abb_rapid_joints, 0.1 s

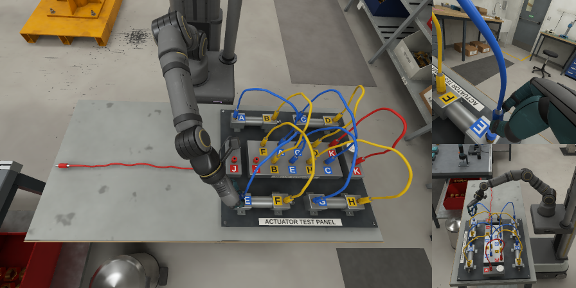R joints 14 42 32 68 16 39 -9, 636 175 930, -10 49 -87, 97 24 3, 3, tips 13 28 104, 14 50 105, 6 38 53. Torso joints 430. Base. Camera 753 80 1482, -45 4 -89, -2 100 5
MoveAbsJ [13.8,41.8,31.7,67.6,15.9,38.6,-9.5], vmax, fine, tool0;
g_MoveTo 3.1;
Set_thumb [12.6,28.0,103.9];
Set_index [13.6,49.6,105.0];
Set_middle [5.8,37.8,52.7];
Set_torso [429.6];
Set_base [0.0,0.0,0.0];

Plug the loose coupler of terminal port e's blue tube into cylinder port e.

MoveAbsJ [14.3,43.0,32.2,66.7,16.7,39.8,-9.4], vmax, fine, tool0;
g_MoveTo 0.0;
Set_thumb [14.9,39.3,100.5];
Set_index [15.5,38.6,101.0];
Set_middle [5.8,37.8,52.6];
Set_base [0.1,0.0,0.0];
